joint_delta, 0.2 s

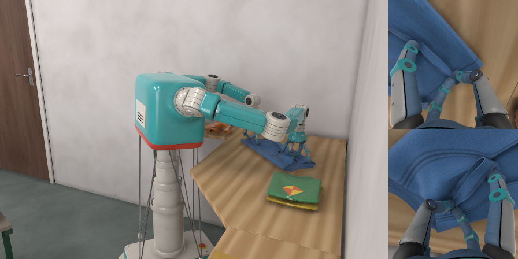R joints 62 50 -53 81 74 -93 25, 538 -302 28, -1 -1 -100, 97 23 -1, 0, tips 0 -8 121, 76 0 122, 0 5 119, -76 0 121. L joints 89 22 -85 74 -89 77 -115, 494 23 23, 0 0 -100, -100 7 0, 0, tips 0 8 121, 75 0 122, 0 -4 119, -76 0 122. Torso joints 369. Base. Camera -419 -1432 564, 35 89 -28, 93 -37 0

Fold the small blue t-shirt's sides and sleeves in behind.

R500497499494498503496500t500521484i500500500m500474477r500500500 L498497499494499499496500t500478483i500500500m500526478r500500500 B500500500
